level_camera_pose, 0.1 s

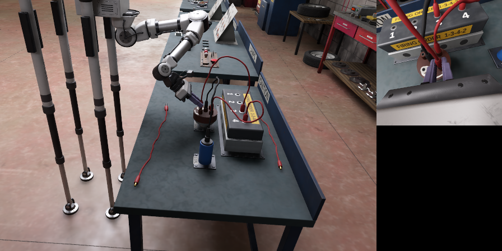R 89 587 1133, 78 62 -4, -4 -1 -100, 14. Base. Camera 1502, 3 53 85, 100 -6 0
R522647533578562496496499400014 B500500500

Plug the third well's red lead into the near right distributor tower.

R522648533578562496496499400000
